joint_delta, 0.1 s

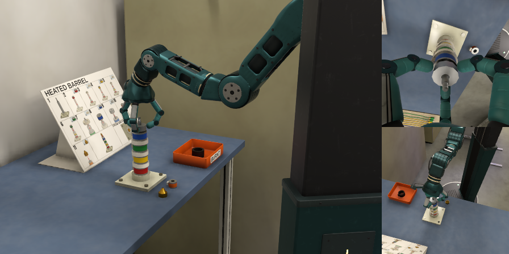R joints -55 30 81 -7 -71 -170, 394 424 174, 0 0 -100, -71 -70 0, 44, tips 0 -30 136, 26 15 136, -26 15 136. Torso joints 840. Base. Camera -1011 436 652, 94 -11 -32, -12 -99 0

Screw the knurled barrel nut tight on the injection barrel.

R500499501499499504499t500500500i500500500m500500500 B500500500
